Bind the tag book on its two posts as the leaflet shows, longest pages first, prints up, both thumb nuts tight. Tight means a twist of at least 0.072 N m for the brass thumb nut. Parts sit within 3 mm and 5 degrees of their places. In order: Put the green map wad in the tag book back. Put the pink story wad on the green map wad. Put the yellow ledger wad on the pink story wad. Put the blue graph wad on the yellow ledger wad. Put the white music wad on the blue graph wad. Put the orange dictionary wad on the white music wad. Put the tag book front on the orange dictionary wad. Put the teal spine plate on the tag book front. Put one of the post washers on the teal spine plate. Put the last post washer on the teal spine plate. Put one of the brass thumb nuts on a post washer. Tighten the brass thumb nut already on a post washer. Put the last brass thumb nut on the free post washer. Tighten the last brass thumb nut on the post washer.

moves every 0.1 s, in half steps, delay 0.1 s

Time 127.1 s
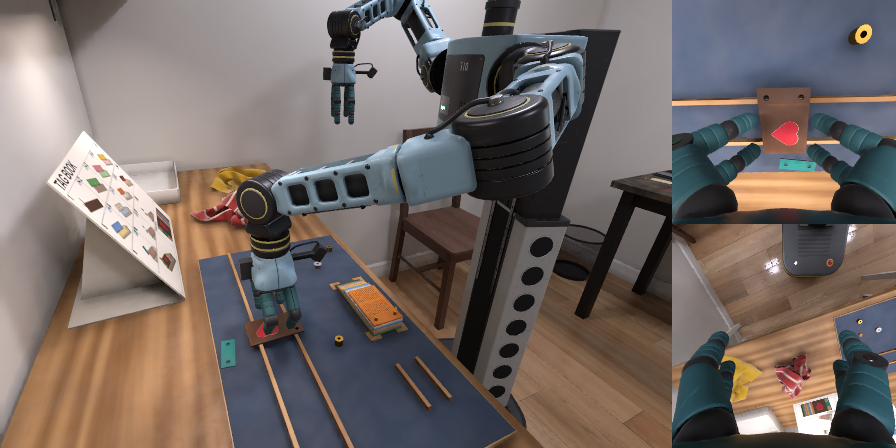C525 R505537505500600500508500400112t519434631i519566631m481566631r481434631e552460560 L476601367499600499539500408049t519533616i519467616m481468616r481533616e545521344

L502512500500496500500
L502526500502494500500e490504508
L502532500
L502528500
L502520500
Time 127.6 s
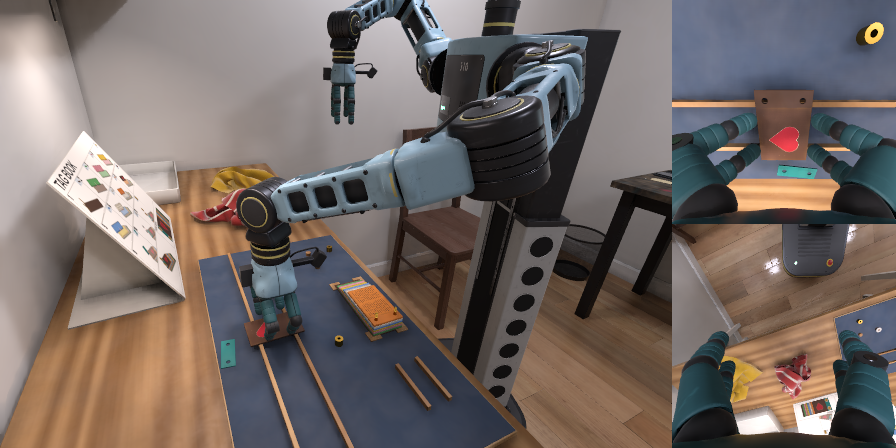C525 R505537505500600500508500400112t519434631i519566631m481566631r481434631e552460560 L476605367500600500541500409049t519533616i519467616m481468616r481533616e544522345

hold
L504506500m500499500
hold
hold
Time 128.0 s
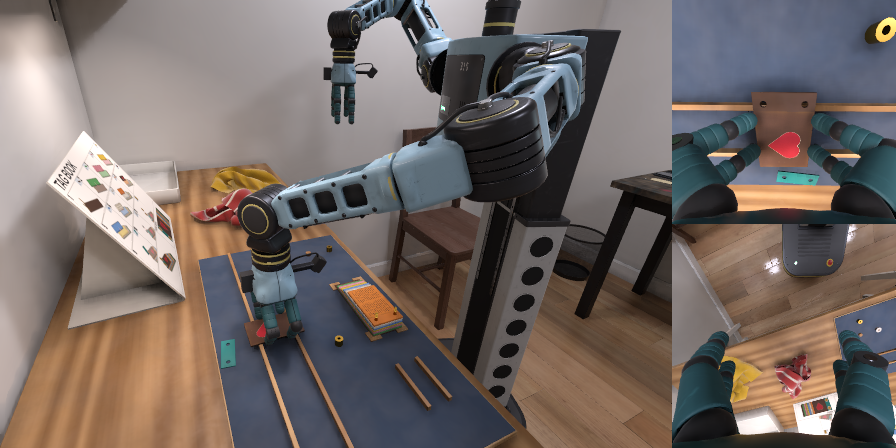C525 R505537505500600500508500400112t519434631i519566631m481566631r481434631e552460560 L476607367499600500542501409049t519533616i519468616m481467616r481533616e544522345

Li500505496
hold
Li500505496
Lt500496499i500502501m500506499r500495499
Li500503500m500507498r500493498
Lt500496499
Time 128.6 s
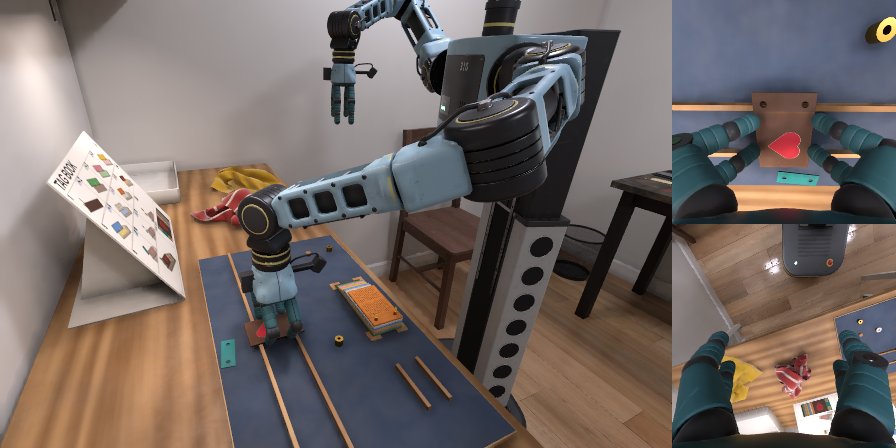C525 R505537505500600500508500400112t519434631i519566631m481566631r481434631e552460560 L476607367499600500542500409045t519532616i519471614m481468616r481532616e544522345

Lt500496498i500505498m500506498r500494498
Lt500495498i500507497m500505498r500494498
Li500508497m500507498r500494498
Lt500496499i500509497r500493498
L502506500m500508497r500492497
Lt500495499i500510496m500509497r500491497
L502504500t500494498i500511495m500510496r500490496
L502494500
